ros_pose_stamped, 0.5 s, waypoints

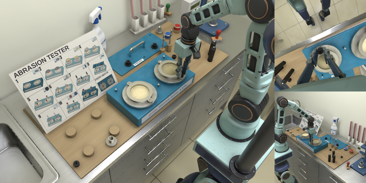R 366 -78 144, 0 0 -100, 16 99 0, 22. Base. Camera -91 670 1002, 46 -46 -76, -70 -72 1
pose: {position: {x: 0.3662, y: -0.0783, z: 0.1439}, orientation: {x: -0.079, y: -0.997, z: -0.001, w: 0.002}}
gripper: {position: 0.0222}
base: {forward: 0.0000, left: 0.0000, turn_left: 0.000}

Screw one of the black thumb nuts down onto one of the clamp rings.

pose: {position: {x: 0.3663, y: -0.0783, z: 0.1409}, orientation: {x: -0.131, y: -0.991, z: 0.002, w: 0.005}}
gripper: {position: 0.0000}
base: {forward: 0.0000, left: -0.0002, turn_left: 0.000}
